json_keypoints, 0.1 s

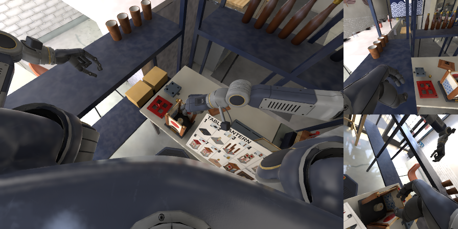R 326 -51 295, 14 5 -99, -7 100 4, 24, tips 15 27 125, 24 66 125, 6 66 125, -10 41 66, -22 39 59. L 424 402 402, -8 -50 -86, -99 17 0, 24, tips 15 -27 125, 24 -66 125, 6 -67 125, -10 -40 66, -22 -40 59. Base. Head 8 67. Camera 91 10 807, 38 5 -92, 14 -99 0
{"right": {"points": [309.2, -56.8, 413.8, 328.0, -73.1, 294.3, 324.8, -28.9, 296.0], "thumb": [14.8, 26.9, 124.8], "index": [23.8, 66.2, 125.5], "middle": [5.8, 66.4, 125.5], "ring": [-9.6, 40.5, 65.6], "little": [-21.5, 39.3, 59.4]}, "left": {"points": [433.6, 461.5, 506.1, 401.8, 405.8, 402.3, 445.3, 398.2, 402.5], "thumb": [15.4, -27.3, 124.6], "index": [23.9, -66.3, 125.3], "middle": [5.9, -66.7, 124.9], "ring": [-10.1, -39.9, 65.9], "little": [-21.7, -39.5, 59.0]}, "base": [0.0, 0.0, 0.000], "head": [0.137, 1.171]}

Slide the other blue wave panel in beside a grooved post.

{"right": {"points": [307.5, -110.1, 418.1, 322.6, -125.8, 298.0, 315.2, -81.6, 299.6], "thumb": [14.7, 27.0, 124.8], "index": [23.7, 66.7, 125.5], "ring": [-9.7, 40.4, 65.2], "little": [-21.6, 39.4, 59.2]}, "left": {"points": [433.8, 460.8, 506.4, 402.1, 405.3, 402.5, 445.3, 397.7, 402.6], "thumb": [15.4, -27.4, 124.6], "index": [23.9, -66.0, 125.3], "ring": [-10.2, -40.5, 65.1], "little": [-21.4, -39.5, 59.1]}, "base": [0.0, 0.0, 0.001]}
